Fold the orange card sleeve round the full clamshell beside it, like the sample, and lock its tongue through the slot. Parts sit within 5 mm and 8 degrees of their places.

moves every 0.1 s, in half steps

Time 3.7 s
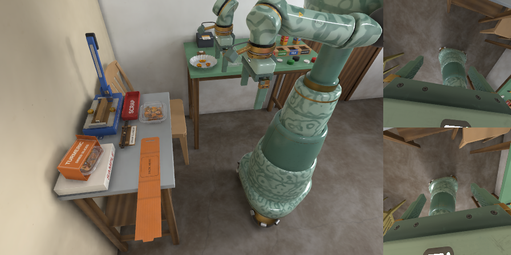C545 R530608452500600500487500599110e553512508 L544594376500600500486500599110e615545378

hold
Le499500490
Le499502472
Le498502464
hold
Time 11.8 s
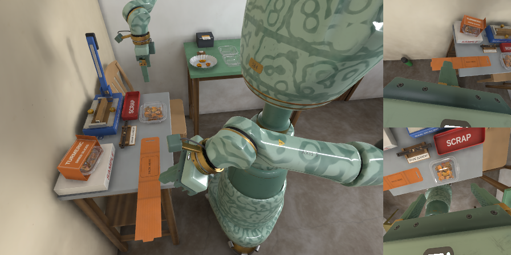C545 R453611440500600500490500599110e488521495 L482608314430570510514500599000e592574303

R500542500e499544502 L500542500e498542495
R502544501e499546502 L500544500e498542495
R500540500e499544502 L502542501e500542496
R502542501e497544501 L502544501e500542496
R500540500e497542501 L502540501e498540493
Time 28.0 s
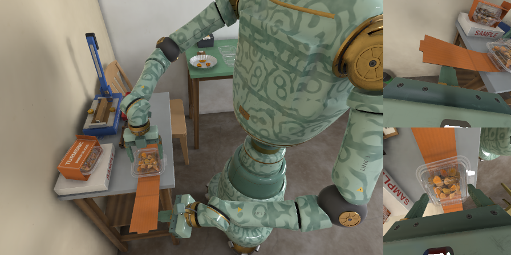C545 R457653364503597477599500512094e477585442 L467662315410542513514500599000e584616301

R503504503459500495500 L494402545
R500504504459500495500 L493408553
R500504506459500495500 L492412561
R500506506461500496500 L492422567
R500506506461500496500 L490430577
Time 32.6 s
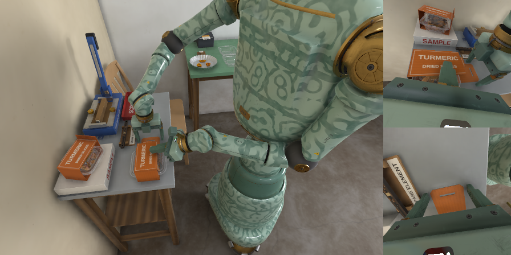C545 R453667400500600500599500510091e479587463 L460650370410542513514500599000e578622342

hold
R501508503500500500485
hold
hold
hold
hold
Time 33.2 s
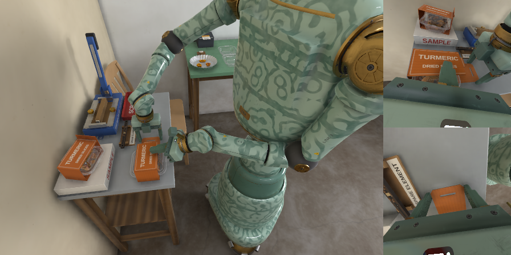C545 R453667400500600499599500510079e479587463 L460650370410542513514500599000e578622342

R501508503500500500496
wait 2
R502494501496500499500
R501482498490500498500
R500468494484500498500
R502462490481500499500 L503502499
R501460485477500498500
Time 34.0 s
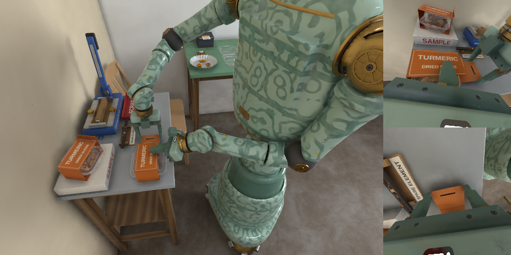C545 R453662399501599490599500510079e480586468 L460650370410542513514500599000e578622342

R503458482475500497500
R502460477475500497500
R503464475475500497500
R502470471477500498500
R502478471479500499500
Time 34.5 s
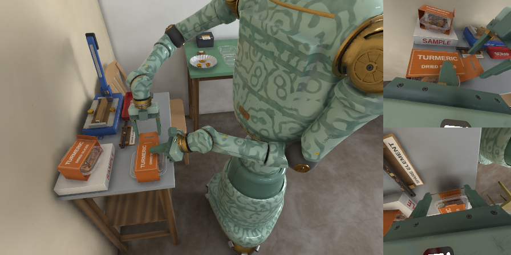C545 R454653393504595469599500510079e482585474 L460650370410542513514500599000e578622342

R503484475483500500500
R503490482487502499500
R502496488492500499500
R501498492
R501498496498500499500
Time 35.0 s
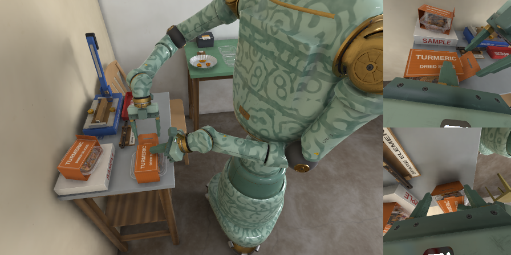C545 R454650389504591460599500510079e483586475 L460650370410542513514500599000e578622342

hold
hold
R501496492513500501500
R502494488527500502500
R502494484533500504500
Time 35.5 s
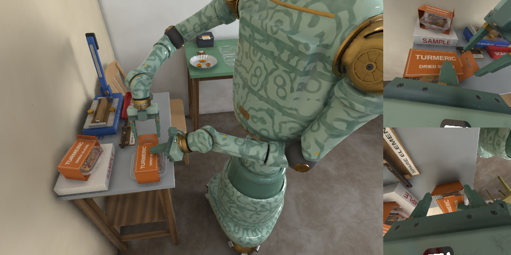C545 R454650387503595468599500510079e481585471 L460650370410542513514500599000e578622342

R502494484531500503500
R502496484527500502500
R501498485525500503500
R501498487521500501500 L500498500
R500500489515500501500 L500496500
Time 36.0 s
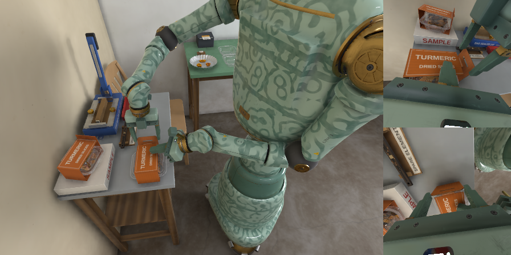C545 R455649384501600492600500510079e474581457 L460650369410542513514500599000e578622342

R501500492510500502500
R502500494513500501500 L500496500
R503500493515498501500
R502500488516498502500 L501500498
R503500486515500501500
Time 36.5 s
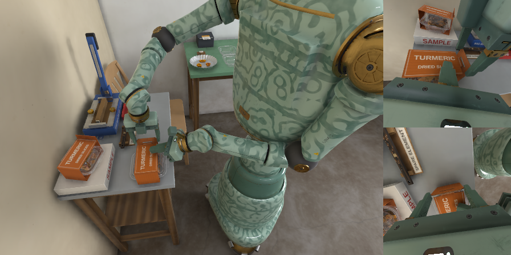C545 R455649381499600505599500510079e473578448 L460650369410542513514500599000e578622341

R503500486513500501500
R501500492508500501500
Re497490486
R501500498
R501500498500500500500
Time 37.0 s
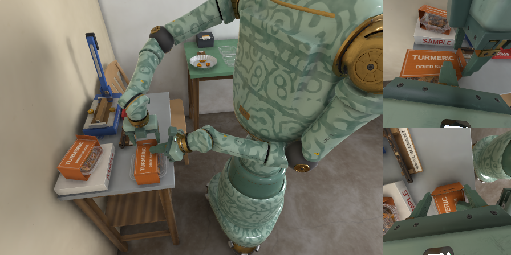C545 R455648379499599511599500510079e472576442 L460650369410542513514500599000e578622341

hold
hold
R500502504488500498500 L501498496
R499502508480500497500 L501496492
R500502506490500498500 L502494490
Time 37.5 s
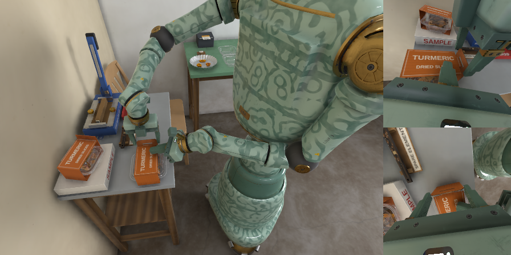C545 R455649380500600504599500510079e472577446 L460650368410542513514500599000e578622341

R501500498506500500500 L502496490
R502500490515500501500 L501500492
R502500490513500501500 L500502494
R502500490506500500500 L500502500
R502500488
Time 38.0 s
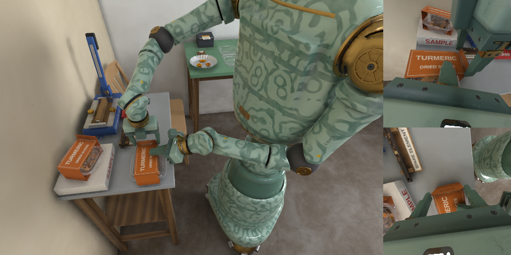C545 R455648378499599512599500510079e472576440 L460650367410542513514500599000e579622339

R502502490
hold
hold
hold
hold
R501500498500500500518
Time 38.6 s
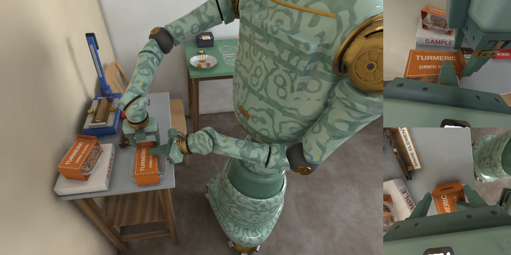C545 R455648377499599512600500510079e472576439 L460650367410542513514500599000e579622339

R500494500 L503496499
R499478502498500499500 L507482498
R499460508498500499504 L517462494500500500540
R498438523 L537444476500500500540
R497424542500500500506 L555436457500500500540
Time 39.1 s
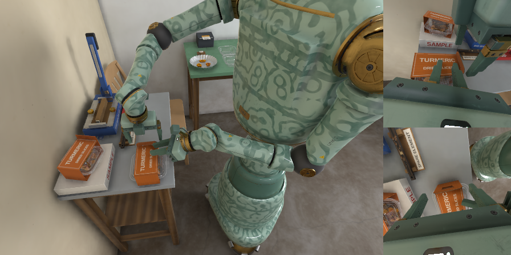C545 R455641379499599511599500510101e470571443 L464642365410543513514500599039e583623337

R494420560 L567438442500500500540
R495430571500500500503 L568444438499500502540
R496448561 L553460450499500502532
R497466542 L536474467
R497484520 L517488483
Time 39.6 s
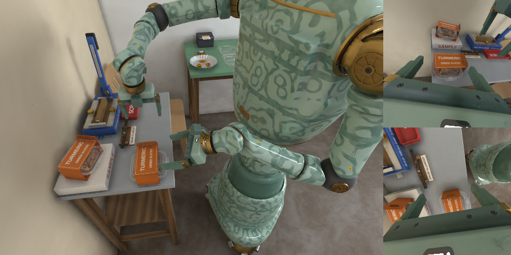C545 R454625394499599511599500510110e468561459 L479630352410542513514500599110e596622325

hold
hold
R502500501 L500500500
hold
hold
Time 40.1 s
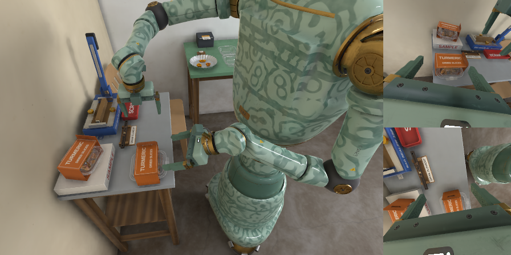C545 R454625395499599511599500510110e468561459 L480630351410542513514500599110e597622324

hold
hold
hold
hold
hold
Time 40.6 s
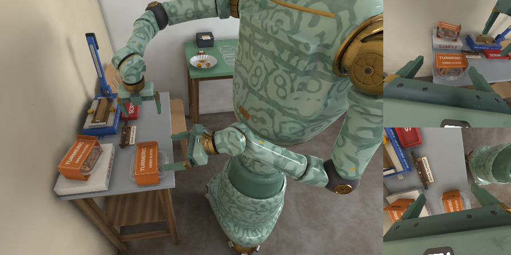C545 R454625395499599511599500510110e468561459 L480630351410542513514500599110e597622324

done
